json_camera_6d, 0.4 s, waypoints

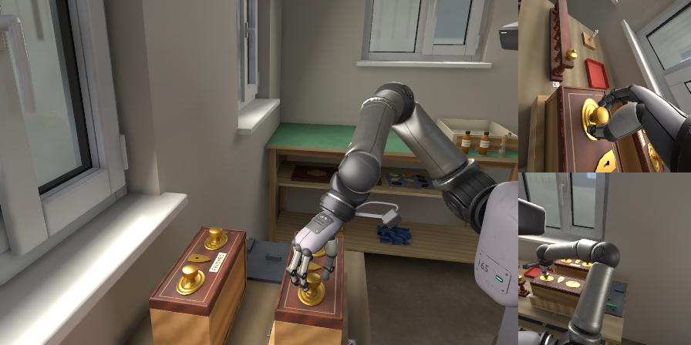R 96 185 676, 1 94 34, -87 18 -46, 35, tips 13 15 105, 20 63 105, 5 63 105, -9 34 54. Base. Camera 603, 0 -94 -34
{"arm": {"position": [0.096, 0.185, 0.676], "rotation": [0.495, 0.293, -0.818, -0.869, 0.176, -0.463], "gripper": 0.035, "thumb": [0.013, 0.015, 0.105], "index": [0.020, 0.063, 0.105], "middle": [0.005, 0.063, 0.105], "ring": [-0.009, 0.034, 0.054]}, "base": [0.000, 0.000, 0.000]}

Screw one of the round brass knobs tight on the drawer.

{"arm": {"position": [0.093, 0.184, 0.677], "rotation": [0.998, 0.021, -0.051, -0.055, 0.339, -0.939], "gripper": 0.035, "thumb": [0.013, 0.016, 0.105], "index": [0.020, 0.063, 0.106], "middle": [0.005, 0.063, 0.105], "ring": [-0.009, 0.034, 0.055]}, "base": [0.000, 0.000, 0.000]}
